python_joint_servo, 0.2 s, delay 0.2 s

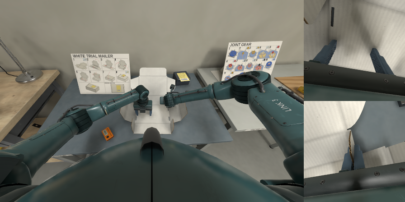R joints 79 18 -123 81 34 -56 102, 577 -118 44, 63 -12 -76, -8 -99 8, 2. L joints 51 13 -71 69 52 -84 51, 485 54 15, 0 0 -100, -2 -100 0, 79. Torso joints 478. Base. Head 0 50. Camera 104 0 602, 65 0 -76, 0 -100 0
right.servo_j([1.380, 0.311, -2.148, 1.421, 0.591, -0.980, 1.780])
right.gripper.move(0.002)
left.servo_j([0.889, 0.222, -1.239, 1.212, 0.899, -1.473, 0.895])
left.gripper.move(0.079)
torso.move(0.478)
base.move(0.000, 0.000, 0.000)
head.move(0.000, 0.872)

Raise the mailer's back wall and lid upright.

right.servo_j([1.308, 0.317, -2.191, 1.501, 0.213, -1.143, 2.064])
right.gripper.move(0.036)
left.servo_j([0.884, 0.199, -1.258, 1.169, 0.882, -1.465, 0.896])
left.gripper.move(0.080)
torso.move(0.477)
